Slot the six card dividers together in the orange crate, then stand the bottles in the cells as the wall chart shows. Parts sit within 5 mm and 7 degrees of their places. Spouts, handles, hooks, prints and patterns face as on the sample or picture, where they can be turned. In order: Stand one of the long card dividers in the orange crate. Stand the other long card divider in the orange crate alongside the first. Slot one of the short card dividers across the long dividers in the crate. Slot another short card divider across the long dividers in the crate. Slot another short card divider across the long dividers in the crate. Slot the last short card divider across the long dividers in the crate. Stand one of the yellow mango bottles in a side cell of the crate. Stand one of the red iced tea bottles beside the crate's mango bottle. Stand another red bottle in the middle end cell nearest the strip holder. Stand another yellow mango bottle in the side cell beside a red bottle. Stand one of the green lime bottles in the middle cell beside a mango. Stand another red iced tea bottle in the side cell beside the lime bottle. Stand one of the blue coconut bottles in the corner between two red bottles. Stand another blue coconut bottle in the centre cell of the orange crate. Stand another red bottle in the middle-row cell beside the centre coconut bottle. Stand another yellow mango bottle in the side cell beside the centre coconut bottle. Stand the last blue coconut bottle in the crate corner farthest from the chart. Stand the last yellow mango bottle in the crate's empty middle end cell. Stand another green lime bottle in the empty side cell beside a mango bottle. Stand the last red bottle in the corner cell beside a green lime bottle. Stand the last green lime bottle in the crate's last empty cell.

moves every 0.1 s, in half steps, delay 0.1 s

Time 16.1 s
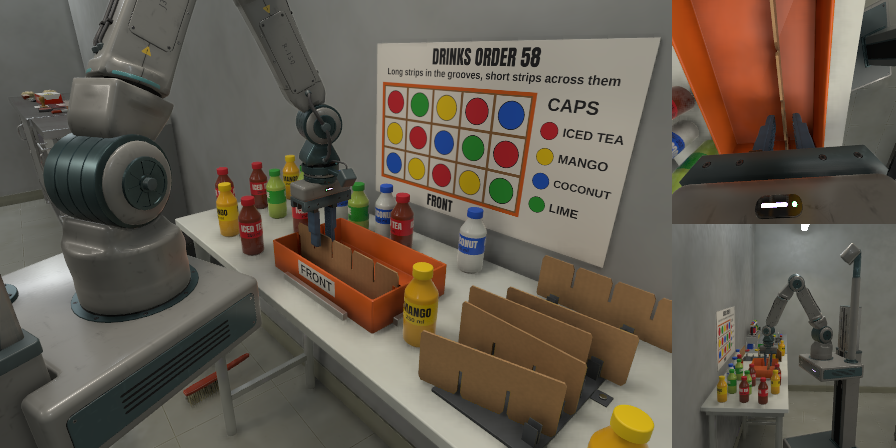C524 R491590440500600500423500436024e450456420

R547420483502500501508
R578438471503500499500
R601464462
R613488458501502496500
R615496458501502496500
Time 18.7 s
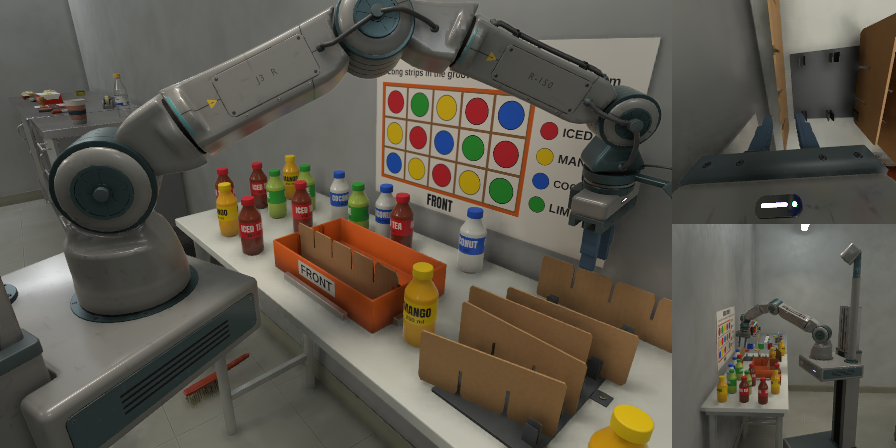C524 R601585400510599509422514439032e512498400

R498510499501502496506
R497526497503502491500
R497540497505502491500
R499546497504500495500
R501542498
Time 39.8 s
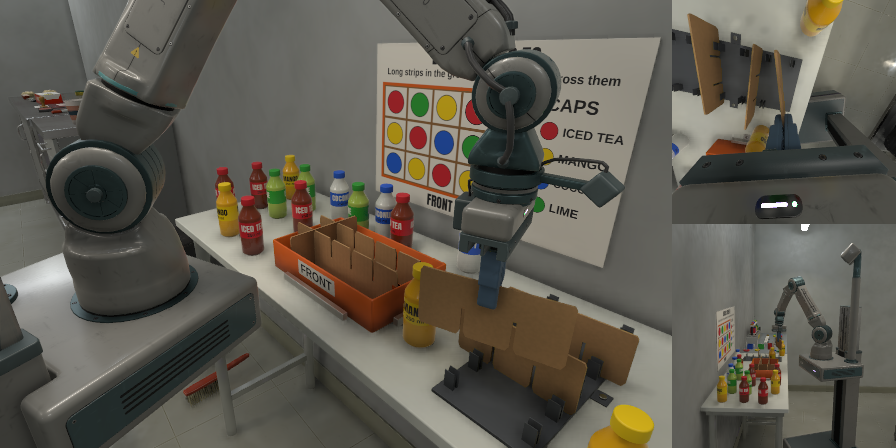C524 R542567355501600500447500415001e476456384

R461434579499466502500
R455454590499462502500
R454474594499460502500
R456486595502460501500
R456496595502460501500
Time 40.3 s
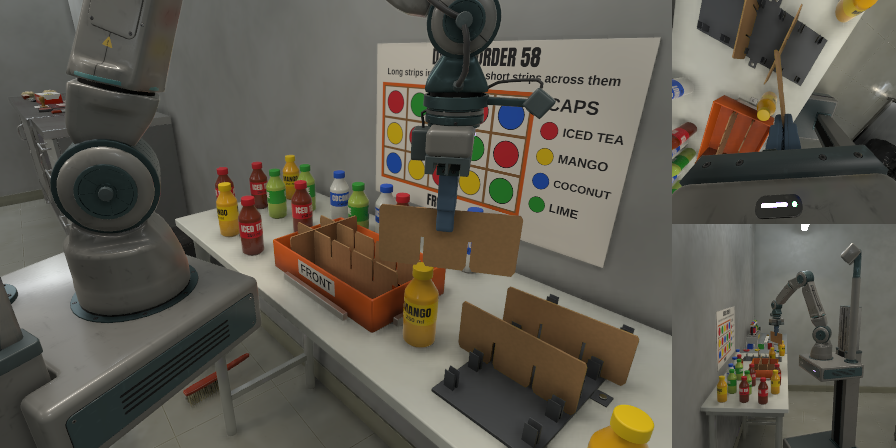C524 R531556377500600500476500403001e458449386

R456502595500460500500
R454506594500460500500
R454506594500460500500
R456508595502460501500
R455508596500458500500
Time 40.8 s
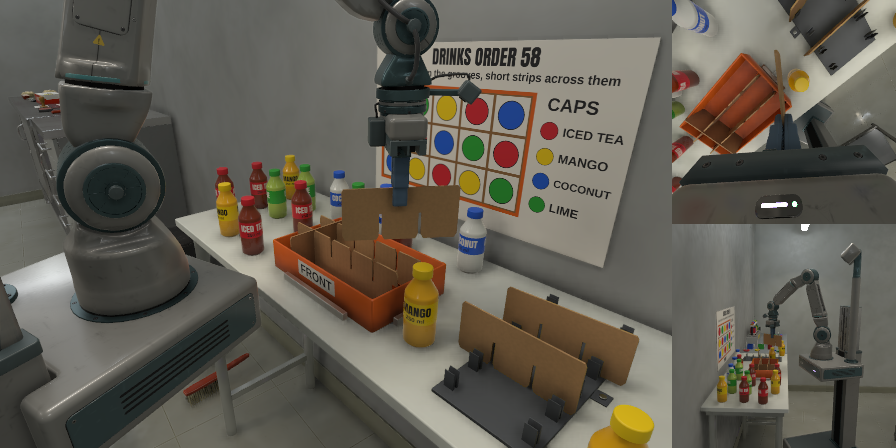C524 R520557400500600500511500401001e449446387

R455508596500458500500
R454508594500460500500
R454510592501460503500
R456510595501460503500
R456520593500460500500
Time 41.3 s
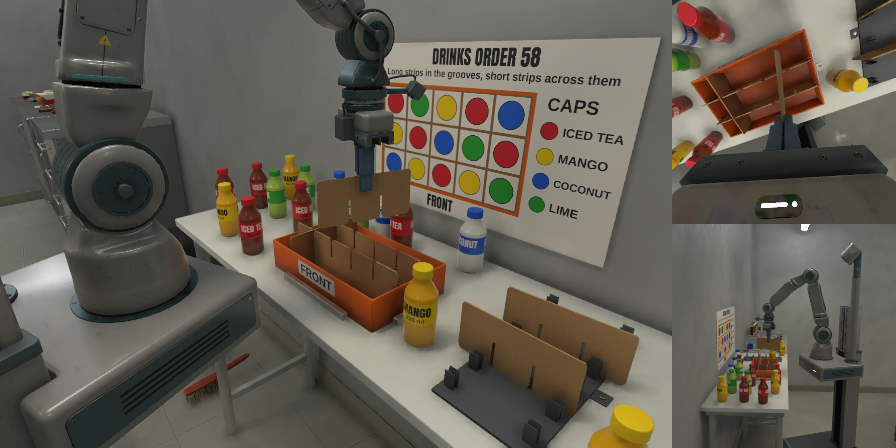C524 R508559424500600500545500411001e447446391

R458536589500462500500
R467548569500470500500
R481552542502482501500
R491540518
hold
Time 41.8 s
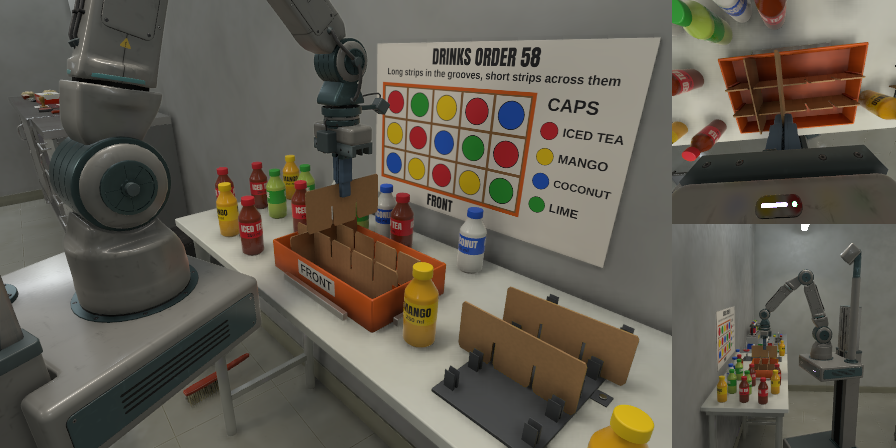C524 R501569439500600500563500423001e451449400

R500504500500500500500
hold
hold
R501518503
R501534504
R501548504
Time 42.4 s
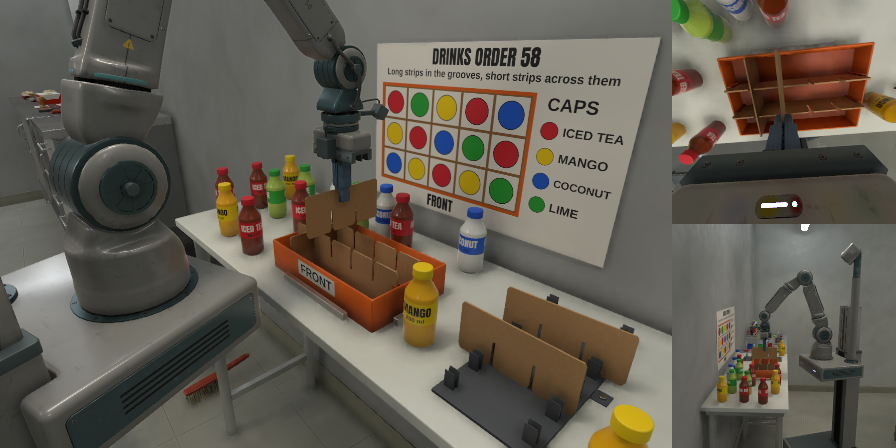C524 R501572439500600500563500423001e453450402

R501550503
R500554500
R500554500
R500554500
R500552500
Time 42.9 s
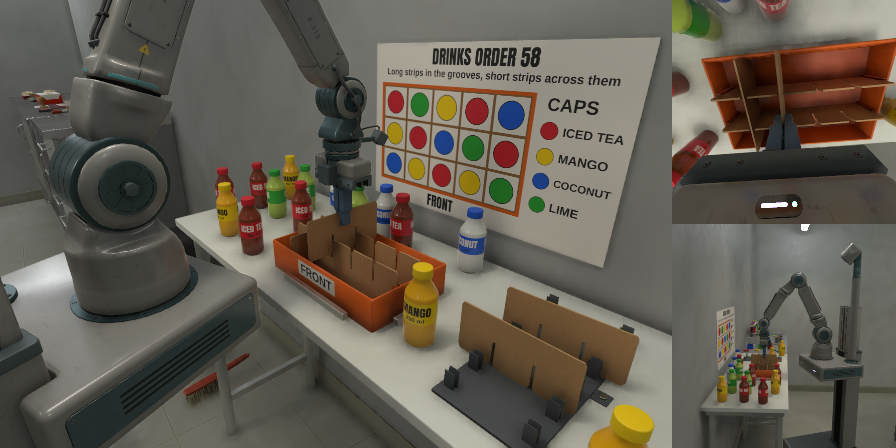C524 R501585439500600500563500422001e461455409

R500550500
R502546501
R500536500
R500526500
R500516500500498500500
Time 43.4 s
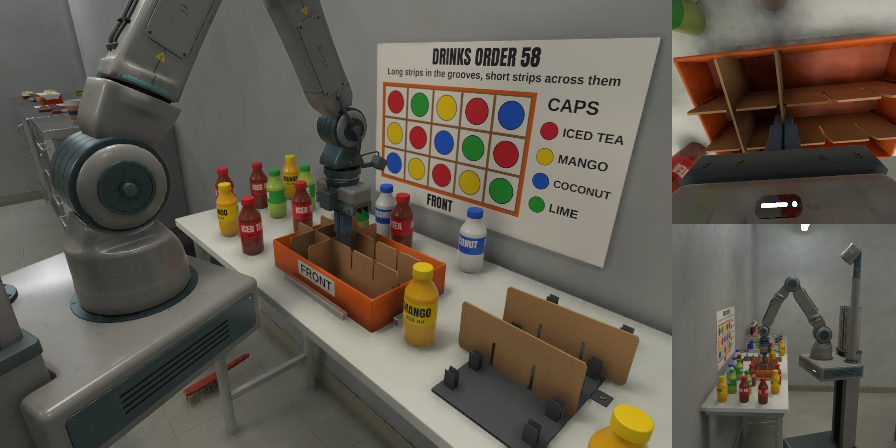C524 R501595439500600500563500422001e467459414

hold
hold
R500510500
R500504500500500500523
R500502500
hold
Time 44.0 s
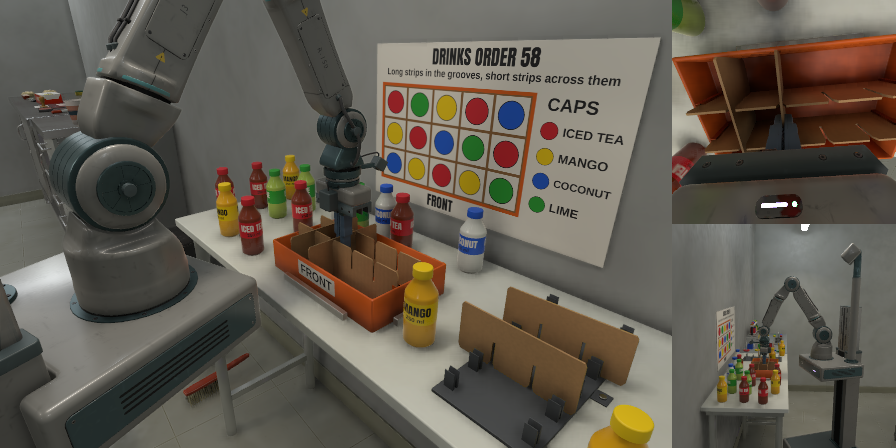C524 R501595439500600500563500422024e467459414

hold
R500494500
R500476500
R500450500
R505420493501504498500
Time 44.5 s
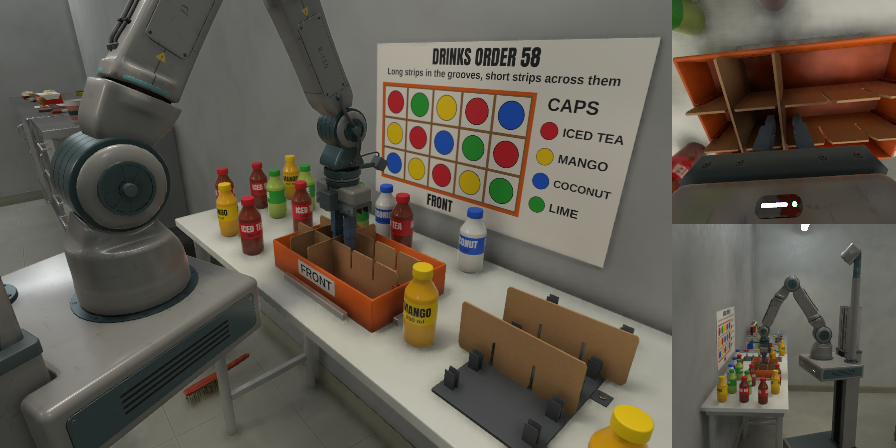C524 R501593439500600500563500423024e464457412

R512402483500510500492
R528408463500522500500
R540426446500532500500
R547452434500538500500
R549470435500540500500
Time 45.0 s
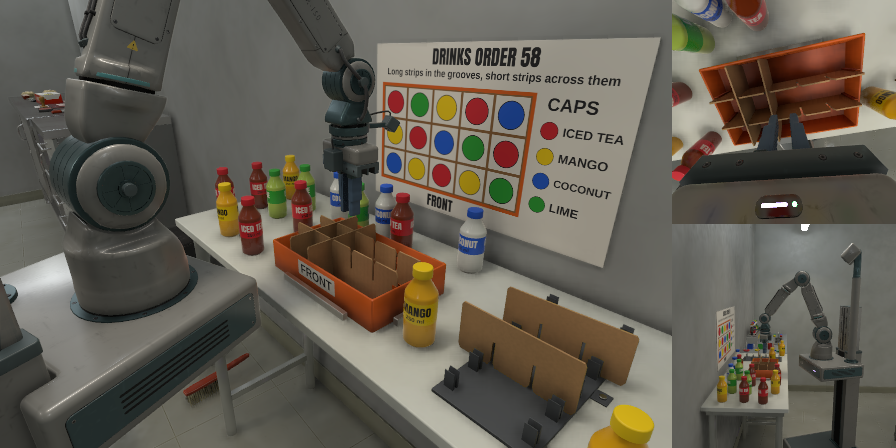C524 R507572431500600500550500413016e454449399

R550486433499540502500
R549492435499540502500
R550498433500540500500
R550502433498540499500
R550506433498542499500
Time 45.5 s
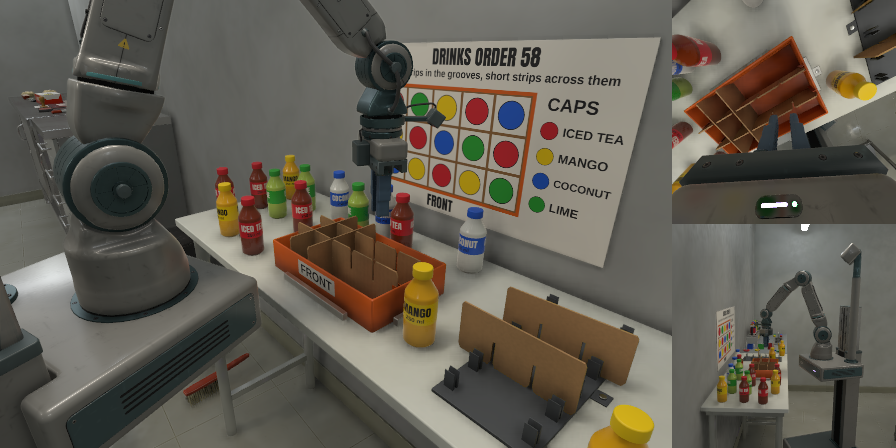C524 R520569415500600501517501402016e458450396

R549508435500540500500
R550508433500540500500
R550506433500540500500
R549506435498540499500
R549506435498540499500
